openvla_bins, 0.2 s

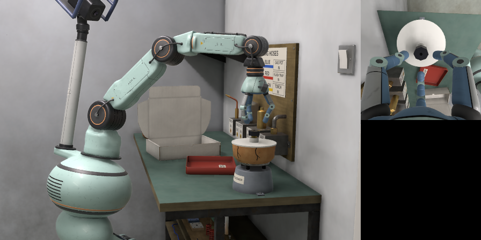R 260 -5 1579, 1 99 15, -95 -4 31, 58, tips 0 -37 147, 32 19 147, -32 19 147. Base. Camera 477, 0 -99 -15

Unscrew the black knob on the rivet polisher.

128 128 128 128 128 129 105 128 128 128 128 128 128 128 128 128 128 128 128
